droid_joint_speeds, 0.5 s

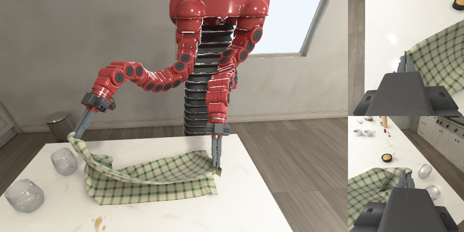R joints 15 19 24 18 39 -24 -5, 715 -602 252, 77 -39 -51, -45 -89 0, 2. L joints -66 19 26 12 12 -24 21, 760 -151 128, 70 -12 -71, -17 -99 0, 2. Torso joints 760. Camera 1119 -307 582, -82 3 -57, 5 100 -2

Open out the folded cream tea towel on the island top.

[0.09, 0.00, 0.00, 0.07, 0.12, -0.02, 0.05, 1.00, 0.52, -0.10, 0.12, 0.33, 0.52, -0.19, 0.23, 0.95, -0.002]
